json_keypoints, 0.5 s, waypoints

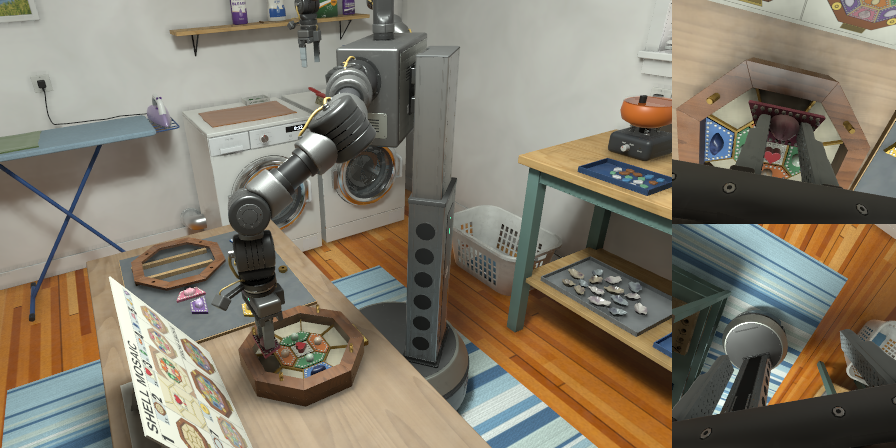R 453 -358 456, 0 0 -100, 0 -100 0, 110. L 70 788 96, 0 0 -100, 76 -65 0, 29. Base. Camera -385 1465 763, 35 -82 -46, -93 -37 -5
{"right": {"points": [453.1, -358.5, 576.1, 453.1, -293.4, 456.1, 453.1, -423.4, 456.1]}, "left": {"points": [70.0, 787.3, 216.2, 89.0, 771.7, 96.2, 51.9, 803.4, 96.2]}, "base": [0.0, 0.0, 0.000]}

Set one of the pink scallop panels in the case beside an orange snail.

{"right": {"points": [453.6, -358.4, 576.8, 453.6, -293.4, 456.8, 453.6, -423.4, 456.8]}, "left": {"points": [70.0, 787.3, 191.2, 78.1, 781.1, 71.2, 62.9, 794.0, 71.2]}}
